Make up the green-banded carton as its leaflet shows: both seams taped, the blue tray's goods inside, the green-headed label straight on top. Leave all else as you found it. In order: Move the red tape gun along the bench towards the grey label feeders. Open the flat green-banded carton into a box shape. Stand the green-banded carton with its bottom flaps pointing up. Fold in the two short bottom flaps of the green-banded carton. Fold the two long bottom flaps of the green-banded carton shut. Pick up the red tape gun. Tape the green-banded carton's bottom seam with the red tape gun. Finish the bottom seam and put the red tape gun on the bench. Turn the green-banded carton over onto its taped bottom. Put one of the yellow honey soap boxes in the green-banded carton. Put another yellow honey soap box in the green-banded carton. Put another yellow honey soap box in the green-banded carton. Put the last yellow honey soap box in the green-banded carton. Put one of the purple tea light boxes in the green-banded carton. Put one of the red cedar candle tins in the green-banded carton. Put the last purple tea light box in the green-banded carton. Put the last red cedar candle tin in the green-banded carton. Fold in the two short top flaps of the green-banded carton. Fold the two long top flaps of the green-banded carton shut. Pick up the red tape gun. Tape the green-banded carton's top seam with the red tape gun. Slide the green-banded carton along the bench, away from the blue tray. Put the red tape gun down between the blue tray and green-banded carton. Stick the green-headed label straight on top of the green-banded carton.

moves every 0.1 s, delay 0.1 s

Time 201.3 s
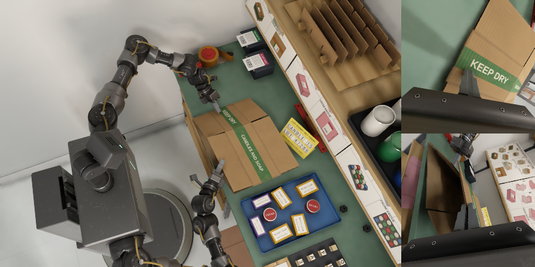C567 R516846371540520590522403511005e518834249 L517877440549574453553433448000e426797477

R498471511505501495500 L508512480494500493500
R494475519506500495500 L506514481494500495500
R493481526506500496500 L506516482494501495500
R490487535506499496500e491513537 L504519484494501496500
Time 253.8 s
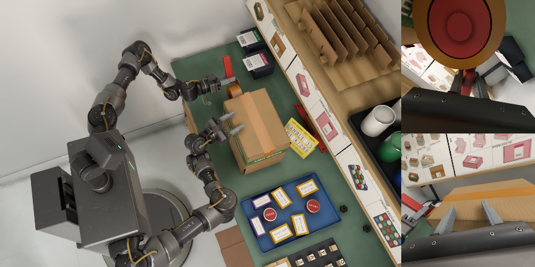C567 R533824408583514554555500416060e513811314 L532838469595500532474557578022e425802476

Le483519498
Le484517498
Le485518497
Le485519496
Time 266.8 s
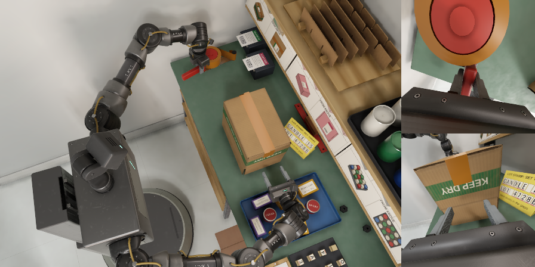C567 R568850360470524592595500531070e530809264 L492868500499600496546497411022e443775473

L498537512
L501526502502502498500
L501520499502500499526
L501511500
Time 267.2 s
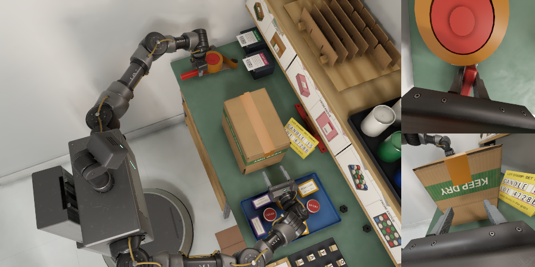C567 R568850360470524592595500531070e531809263 L491880503500600499538499408022e445784472

L499506500
hold
hold
hold
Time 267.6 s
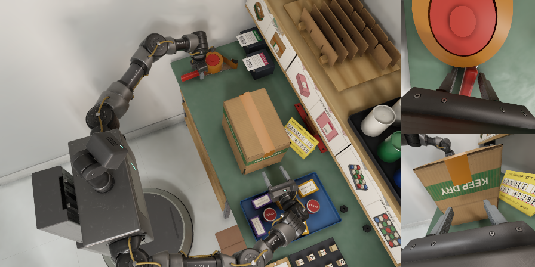C567 R568851360470524592595500531070e531809263 L491882503500600500539500408048e445785472

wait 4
R498499499 L499499499
R497498498 L498498498
hold
hold
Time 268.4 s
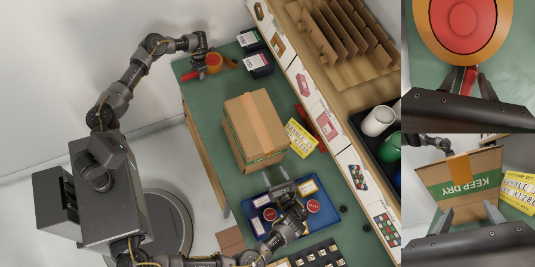C567 R567850359470524592595500531070e531809261 L491881503500600500539500408048e444784472

R500500500
hold
hold
L500491500
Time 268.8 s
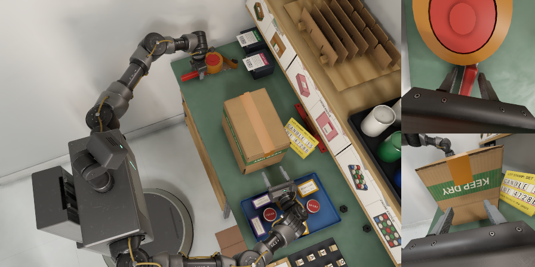C567 R567850359470524592595500531070e531809262 L491881503500600500539500408048e444784472

L500480500
L500468500
L499462498500499500522
L499462487496490495500
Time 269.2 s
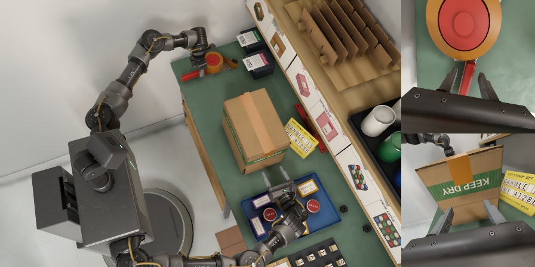C567 R567850359470524592595500531070e531809262 L491871503500600500539500408048e442778473

L499466472490479490500
L499470461485470486500
L501472458482468485500
L504475457480468485500
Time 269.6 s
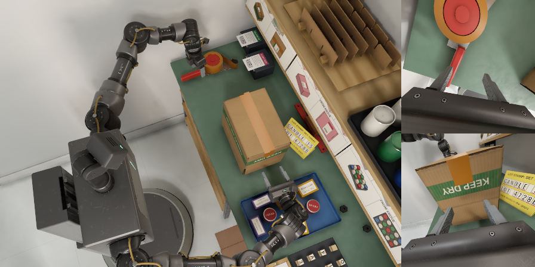C567 R567850359470524592595500531070e531809262 L490860491517598487564479426070e423775479

L507477456478469486500
L511480455475471488500
L514482456473473489500
L519486457470475491500
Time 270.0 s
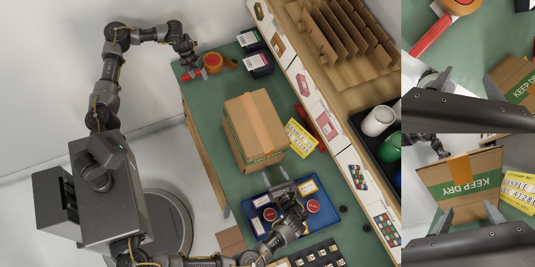C567 R567850359470524592595500531070e531809262 L494851472542585468581449471070e407779481

L524489458467477494500
L532493462465481499500e508507499
L538495465464484503500
L545496472465489508500
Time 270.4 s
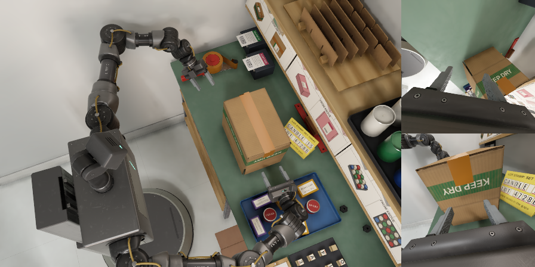C567 R567850359470524592595500531070e531809261 L504848460552569449583445510070e407782481

L548498477466493512500
L552499484468497516500
L552499490471500519500
L548496495477502518500
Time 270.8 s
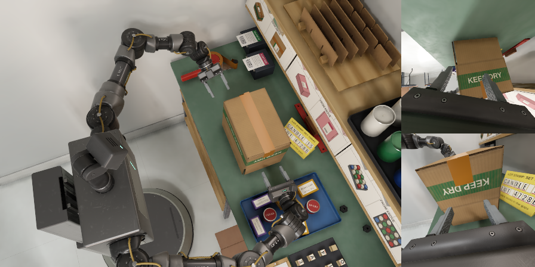C567 R567850359470524592595500531070e531809261 L522847452542552426591473533070e433787476

L540495498483503516500e583501465
L535494501487503514500e576506458
L525495501491504511500e561513459
L514498500495502506500
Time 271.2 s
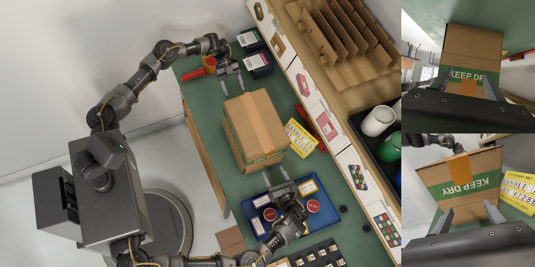C567 R567850359470524592595500531070e531809262 L536845452529545415595498532070e462790461

hold
L500500501500500500500
hold
hold
